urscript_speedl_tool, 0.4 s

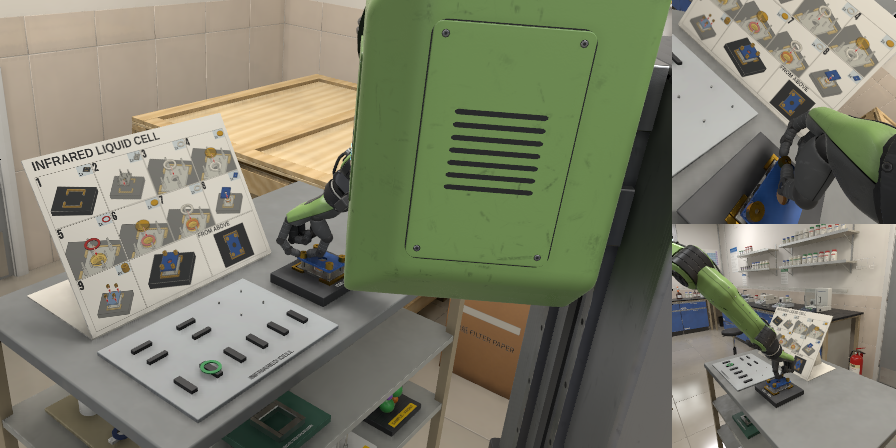R -19 613 1149, 1 100 -1, -90 1 43, 1, tips 12 35 107, 24 57 108, 6 44 69, -10 42 62. Base. Camera 658, 3 42 91, 100 -7 0

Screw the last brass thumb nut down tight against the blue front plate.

speedl(in_tool([0.000, 0.000, 0.000, 0.00, 0.00, 0.00]), a=5)
rq_move(255)
set_thumb([0.009, 0.000, 0.000])
set_index([-0.006, 0.002, 0.001])
set_middle([0.000, 0.000, 0.000])
set_ring([0.000, 0.000, 0.000])
set_base([0.000, 0.000, 0.000])
